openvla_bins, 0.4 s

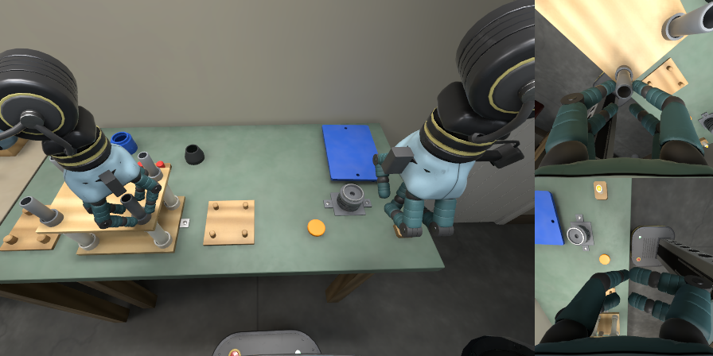R 189 43 361, 0 60 80, 4 80 -60, 0, tips 1 1 132, 19 13 105, -19 13 106, -19 -13 106. L -228 50 416, 0 60 80, 68 -59 44, 19, tips 19 18 131, 19 -17 131, -19 -16 131, -19 16 131. Base. Camera 557, 0 -60 -80

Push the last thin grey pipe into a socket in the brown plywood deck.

128 128 128 128 128 128 0 128 128 128 128 128 128 128 128 128 128 128 128 128 135 137 128 128 128 54 128 133 128 128 124 129 128 124 128 128 132 128 128 128 128
